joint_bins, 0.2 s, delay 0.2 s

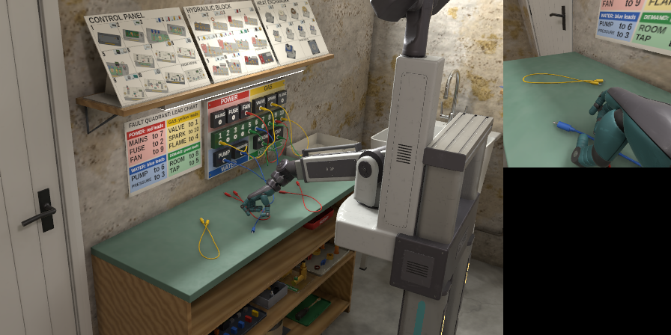R joints 22 69 29 49 -67 -52, 547 -30 39, -21 46 -86, 93 37 -3, 20, tips 17 21 105, 17 75 105, 6 36 87, -9 31 78, -19 32 71. Torso joints 688. Base. Camera -442 1657 1027, 48 -80 -37, -85 -52 2

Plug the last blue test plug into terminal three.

128 128 128 128 128 127 55 128 128 128 128 128 128 128 128 128 128 128 128 128 128 128 128 128 128 128
